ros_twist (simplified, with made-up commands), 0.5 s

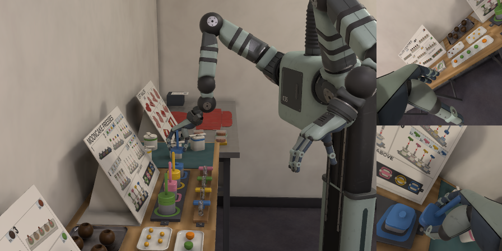R 446 -274 86, 14 20 -97, 81 -59 0, 42, tips 12 13 104, 20 67 106, 5 68 105, -8 35 48. L 308 471 273, 0 0 -100, -100 0 0, 81, tips 13 10 103, 18 -89 104, 3 -89 105, -11 -90 102. Base. Camera 805 1329 625, -23 -94 -26, -97 25 -2

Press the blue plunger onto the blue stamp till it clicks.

right_twist: {linear: {x: 0.027, y: 0.084, z: -0.018}, angular: {x: 0.00, y: 0.01, z: 0.42}}
right_gripper: {position: 0.027}
right_thumb: {thumb_x: 0.000, thumb_y: 0.000, thumb_z: 0.000}
right_index: {index_x: 0.000, index_y: 0.000, index_z: 0.000}
right_middle: {middle_x: 0.000, middle_y: 0.000, middle_z: 0.000}
right_ring: {ring_x: 0.000, ring_y: 0.000, ring_z: 0.000}
left_twist: {linear: {x: 0.000, y: 0.001, z: 0.000}, angular: {x: 0.00, y: 0.00, z: 0.00}}
left_gripper: {position: 0.081}
left_thumb: {thumb_x: 0.000, thumb_y: 0.000, thumb_z: 0.000}
left_index: {index_x: 0.000, index_y: 0.000, index_z: 0.000}
left_middle: {middle_x: 0.000, middle_y: 0.000, middle_z: 0.000}
left_ring: {ring_x: 0.000, ring_y: 0.000, ring_z: 0.000}
cmd_vel: {linear: {x: 0.000, y: 0.000}, angular: {z: 0.000}}
